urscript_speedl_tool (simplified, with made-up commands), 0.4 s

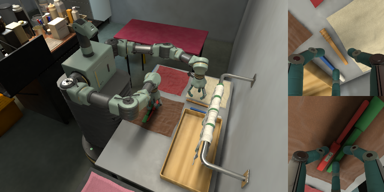R 20 961 805, 0 100 0, -92 0 39, 37, tips 0 -26 147, 23 13 147, -23 13 147. L 312 903 843, 8 100 -4, 49 0 87, 57, tips 0 37 146, 31 -18 146, -32 -18 146. Base. Camera 1769, -3 73 68, 100 4 0

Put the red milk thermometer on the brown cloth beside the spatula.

right: speedl(in_tool([0.014, 0.000, -0.076, 0.00, 0.00, 0.00]), a=5)
right: rq_move(177)
right: set_thumb([0.000, -0.006, 0.000])
right: set_index([-0.001, 0.002, -0.001])
right: set_middle([-0.004, 0.004, -0.001])
left: speedl(in_tool([0.001, -0.004, 0.005, 0.00, 0.00, -0.02]), a=5)
left: rq_move(162)
left: set_thumb([0.000, -0.004, 0.000])
left: set_index([-0.002, -0.001, 0.000])
left: set_middle([0.002, 0.002, 0.000])
set_base([0.000, 0.000, 0.000])
